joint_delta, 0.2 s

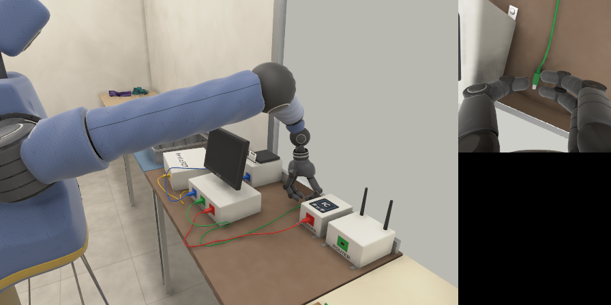R joints 105 17 -127 71 -69 17 38, 954 -188 35, 4 -15 -99, -26 95 -16, 18, tips 0 -21 159, 15 19 160, -15 19 160. Torso joints 637. Base. Camera 159 -929 658, 48 80 -37, 86 -52 0

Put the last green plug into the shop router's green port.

R495516507532521466518501t500500500i500500500m500500500 B500500500
